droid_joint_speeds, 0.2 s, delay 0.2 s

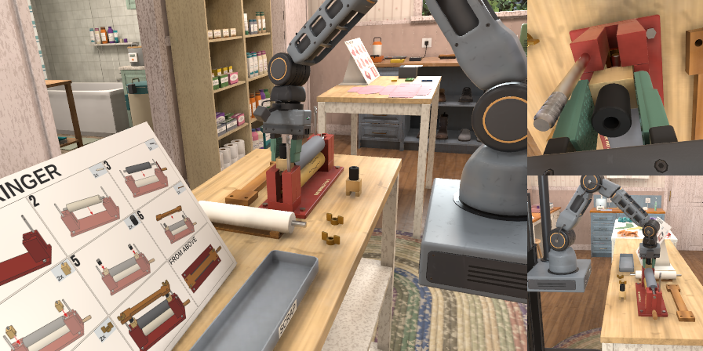R joints 9 25 108 16 50 -110, 488 -28 129, 0 21 -98, 100 0 0, 33. Torso joints 480. Base. Camera 145 838 420, 40 -85 -34, -91 -40 -6

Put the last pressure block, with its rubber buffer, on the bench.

[0.00, -0.10, -0.03, -0.03, 0.12, 0.04, 1.00, 0.000, 0.000, 0.000, 0.00]
